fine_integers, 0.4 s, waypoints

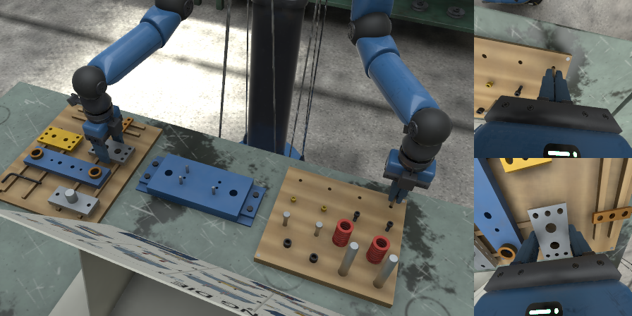R 453 -344 14, 0 0 -100, -99 14 0, 58. L 462 379 48, 0 0 -100, 14 99 0, 6. Base. Camera 1111 138 842, -64 -14 -75, -22 98 1
45329,-34413,1434,-20620,23693,1,5792,46215,37852,4790,-2160,-31317,-23,647,0,0,0

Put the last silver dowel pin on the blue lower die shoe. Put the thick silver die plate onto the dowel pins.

45331,-34424,1307,-20610,23668,12,4784,46549,33028,6862,-2159,-31308,-18,47,-8,0,2
